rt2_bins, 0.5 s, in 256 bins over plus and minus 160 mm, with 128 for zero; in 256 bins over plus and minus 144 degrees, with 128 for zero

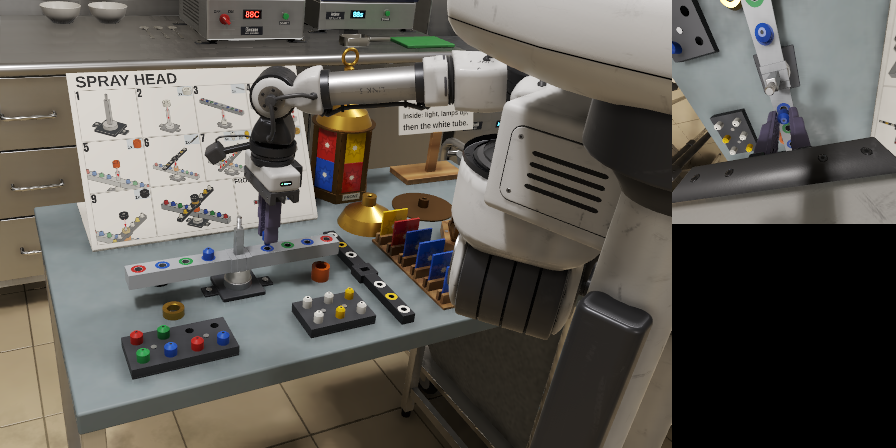R 696 -134 94, 0 1 -100, 93 -37 -1, 15. Base. Camera 45 507 590, 56 -69 -46, -75 -66 9

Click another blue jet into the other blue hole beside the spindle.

0 128 128 112 128 128 128 254 128 128 128
